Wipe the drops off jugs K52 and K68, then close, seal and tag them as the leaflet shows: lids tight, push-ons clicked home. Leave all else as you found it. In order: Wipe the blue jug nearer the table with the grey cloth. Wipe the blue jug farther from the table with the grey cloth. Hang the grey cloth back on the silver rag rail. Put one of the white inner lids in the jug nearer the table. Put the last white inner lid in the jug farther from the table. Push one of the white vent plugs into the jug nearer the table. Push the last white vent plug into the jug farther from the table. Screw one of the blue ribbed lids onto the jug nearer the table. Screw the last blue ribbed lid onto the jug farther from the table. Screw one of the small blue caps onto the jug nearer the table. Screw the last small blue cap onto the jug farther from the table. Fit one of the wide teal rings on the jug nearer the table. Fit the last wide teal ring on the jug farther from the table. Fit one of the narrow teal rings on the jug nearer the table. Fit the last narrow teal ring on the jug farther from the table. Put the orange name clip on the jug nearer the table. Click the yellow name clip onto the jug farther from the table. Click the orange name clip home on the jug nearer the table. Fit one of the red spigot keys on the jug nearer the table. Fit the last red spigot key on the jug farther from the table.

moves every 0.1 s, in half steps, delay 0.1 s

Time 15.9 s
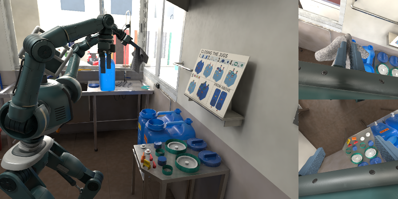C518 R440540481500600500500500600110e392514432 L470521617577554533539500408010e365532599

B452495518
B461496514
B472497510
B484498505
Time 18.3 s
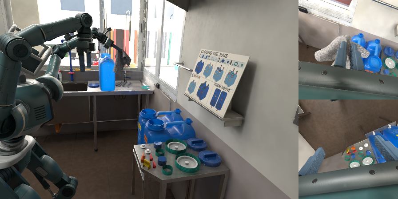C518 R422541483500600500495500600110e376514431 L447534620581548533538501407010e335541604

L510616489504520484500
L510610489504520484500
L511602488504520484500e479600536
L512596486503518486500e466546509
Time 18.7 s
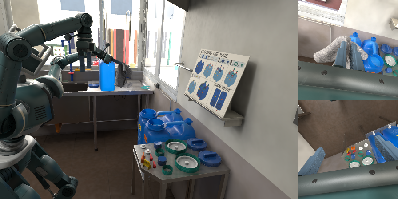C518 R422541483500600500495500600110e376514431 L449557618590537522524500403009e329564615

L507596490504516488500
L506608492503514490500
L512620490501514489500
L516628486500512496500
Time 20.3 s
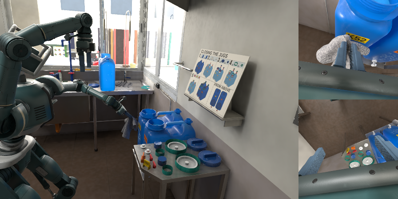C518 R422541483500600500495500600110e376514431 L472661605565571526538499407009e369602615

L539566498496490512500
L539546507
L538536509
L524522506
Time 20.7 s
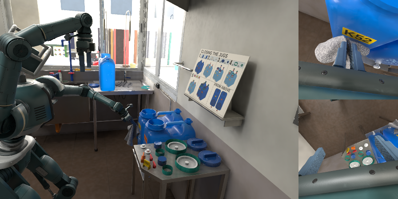C518 R422541483500600500495500600110e376514431 L481673605560575527541500409009e379608609

L508508502
hold
L499498502500498500500
hold
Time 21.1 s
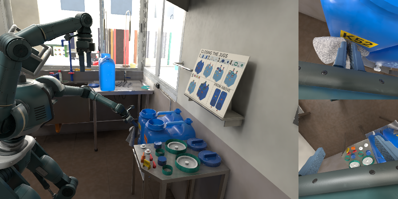C518 R422541483500600500495500600110e376514431 L482674606560575527542500409009e380609608

hold
hold
L504500500
L506500501
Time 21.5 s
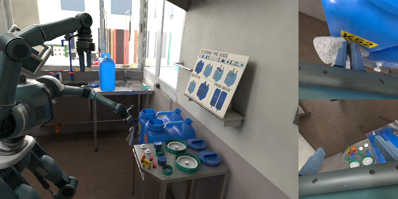C518 R422541483500600500495500600110e376514431 L482674606560575528542500409009e380609608

hold
L504516502
L505544503
L504572502
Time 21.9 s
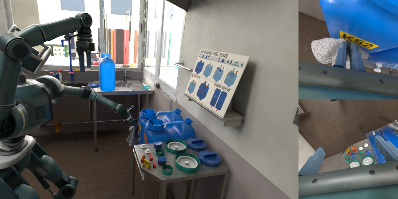C518 R422541483500600500495500600110e376514431 L483678606560575528542500409009e382611607

L502582501
L500586500
L502586501
L503588499
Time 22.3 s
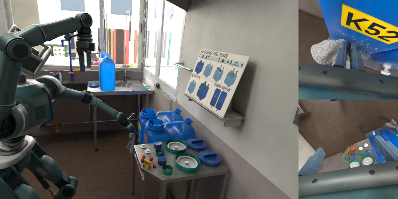C518 R422541483500600500495500600110e376514431 L483696606560575528542500409009e385620600

L503588499
L504578497
L506566492
L511544479
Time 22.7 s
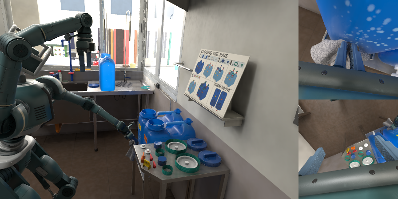C518 R422541483500600500495500600110e376514431 L484713606560575528542500409009e390629590

L515518463
L517502455
L518498453
L516480461
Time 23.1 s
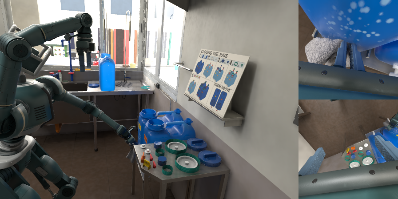C518 R422541483500600500495500600110e376514431 L487715597560575528542500409009e393632584

L510454476
L506430492
L506416501
L505410503
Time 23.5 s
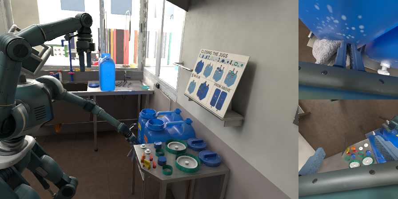C518 R422541483500600500495500600110e376514431 L489703593560575528542500409009e391627591

L505408503
L507408504
L507408504
L506414505
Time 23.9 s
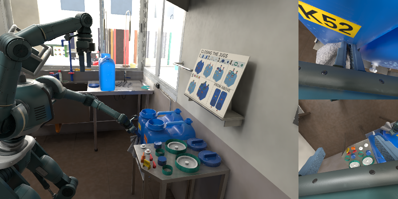C518 R422541483500600500495500600110e376514431 L489685593559576528542500409009e388619598

L507424504
L507446504
L509470505
hold
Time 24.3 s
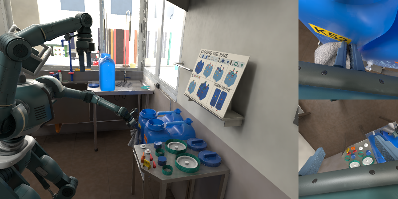C518 R422540483500600500495500600110e376514431 L488675593558576527542500409009e387615601

hold
L490494484
L480490465
L480496435501506498500
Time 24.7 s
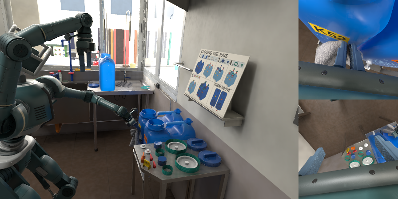C518 R422541483500600500495500600110e376514431 L487674589560575528542500409009e386615602

L489496413500512500500
L503498395501516498500
L517496394501518498500
L530498408499518497500
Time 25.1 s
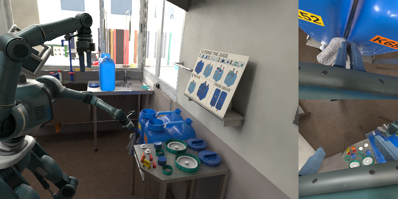C518 R422541483500600500495500600110e376514431 L487673569563574522532500405009e390618597

L540496428499514497500e541504461
L542498454
L539496473
L524498488500502500500
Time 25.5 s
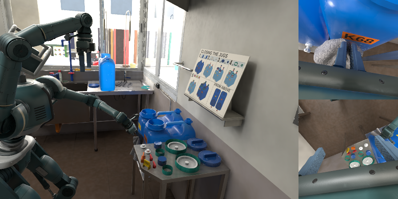C518 R422541483500600500495500600110e376514431 L495673558565574518527500404009e398619589

hold
hold
hold
L500500500500502500500
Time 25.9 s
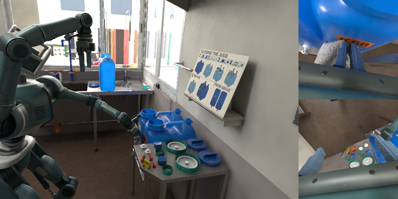C518 R422541483500600500495500600110e376514431 L496673558565574518527500404009e399619588

L502500501
L504500502
L506500501
L506508501
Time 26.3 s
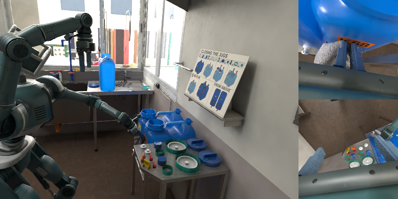C518 R422541483500600500495500600110e376514431 L497673558565574518526500404009e399619588

L506534501
L504562502
L502582501
L502588501
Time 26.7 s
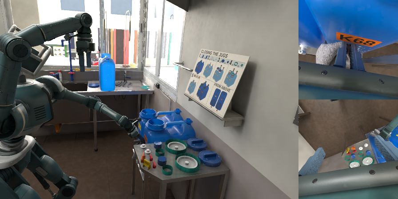C518 R422541483500600500495500600110e376514431 L497684558565574518526500404009e399624584

L503590499
L503590499
L502590501
L501586498
